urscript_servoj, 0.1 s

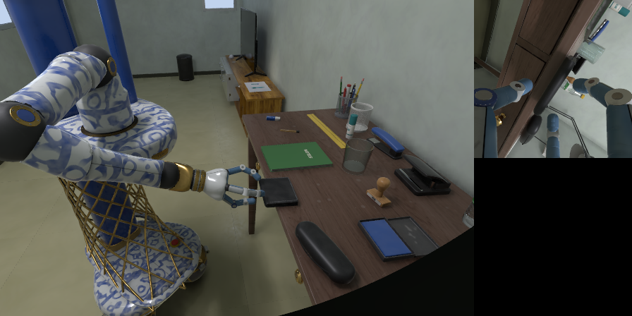R joints 54 88 39 130 -51 -45 -53, 494 142 19, 71 64 -29, 22 19 96, 62, tips 0 -40 146, 33 19 147, -34 19 147. Torso joints 527. Camera 800 -343 501, -51 67 -55, 80 60 -1
servoj([0.9427, 1.5445, 0.6858, 2.2617, -0.8987, -0.7881, -0.9177])
rq_move(144)
set_thumb([0.000, -0.040, 0.146])
set_index([0.033, 0.019, 0.147])
set_middle([-0.034, 0.019, 0.147])
set_torso([0.527])

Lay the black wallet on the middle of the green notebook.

servoj([0.9079, 1.5494, 0.7045, 2.2389, -0.8651, -0.7890, -0.9210])
rq_move(143)
set_thumb([0.000, -0.039, 0.146])
set_index([0.034, 0.020, 0.147])
